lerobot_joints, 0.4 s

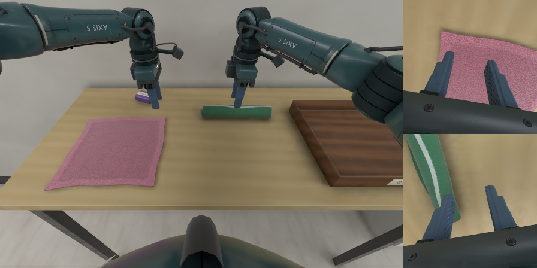R joints 91 15 -84 54 -90 94 -53, 599 -108 117, 0 6 -100, -100 -3 0, 40. L joints 107 18 -117 59 -62 79 -54, 592 138 117, -1 -5 -100, -100 -2 1, 40. Torso joints 364. Base. Head 0 45. Camera 111 0 445, 71 0 -70, 0 -100 0
{"right_j1.pos": 90.9, "right_j2.pos": 15.2, "right_j3.pos": -83.8, "right_j4.pos": 54.2, "right_j5.pos": -90.5, "right_j6.pos": 93.8, "right_j7.pos": -52.6, "right_grip.pos": 37, "left_j1.pos": 106.7, "left_j2.pos": 17.6, "left_j3.pos": -117.2, "left_j4.pos": 59.1, "left_j5.pos": -62.2, "left_j6.pos": 79.1, "left_j7.pos": -53.7, "left_grip.pos": 36, "t1.pos": 364.1, "forward.pos": 0.0, "left.pos": 0.0, "turn_left.pos": 0.0, "pan.pos": 0.1, "tilt.pos": 44.6}

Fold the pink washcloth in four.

{"right_j1.pos": 90.9, "right_j2.pos": 15.2, "right_j3.pos": -83.8, "right_j4.pos": 54.1, "right_j5.pos": -90.5, "right_j6.pos": 93.8, "right_j7.pos": -52.6, "right_grip.pos": 37, "left_j1.pos": 106.6, "left_j2.pos": 17.6, "left_j3.pos": -117.2, "left_j4.pos": 59.0, "left_j5.pos": -62.2, "left_j6.pos": 79.2, "left_j7.pos": -53.8, "left_grip.pos": 36, "t1.pos": 364.1, "forward.pos": 9.1, "left.pos": 62.2, "turn_left.pos": 0.0, "pan.pos": 0.2, "tilt.pos": 44.6}
